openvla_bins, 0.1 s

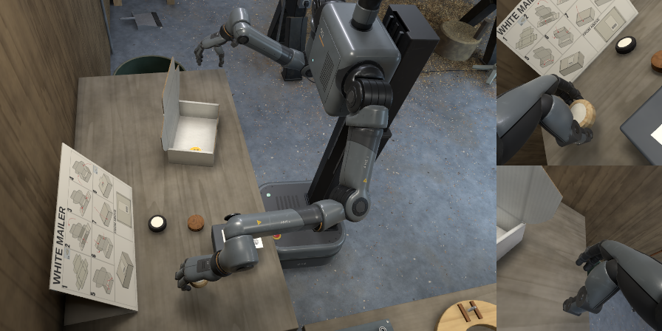R -154 -419 1519, -10 61 79, -99 -16 -1, 68, tips 17 4 123, 27 89 125, 6 89 124, -16 89 121. L -138 312 1048, -9 61 79, 100 5 8, 50, tips 16 -13 123, 27 -80 124, 6 -80 124, -15 -74 121. Base. Camera 1105, 10 -61 -79

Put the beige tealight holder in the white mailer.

128 128 128 128 128 128 180 128 128 128 128 128 128 128 128 128 128 128 128 128 112 133 128 133 135 95 128 128 128 128 128 128 128 128 128 128 128 128 128 128 128
